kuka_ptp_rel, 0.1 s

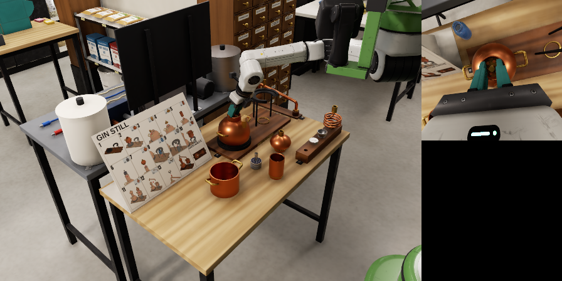R joints 59 77 -96 95 -126 71 60, 882 -101 163, 41 -13 -90, -30 -95 0, 22. Torso joints 436. Base. Camera 278 1081 921, 43 -71 -56, -87 -50 -4

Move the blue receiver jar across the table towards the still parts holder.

PTP_REL {A1 0.24, A2 0.26, A3 0.12, A4 0.69, A5 0.16, A6 0.37, A7 0.28}
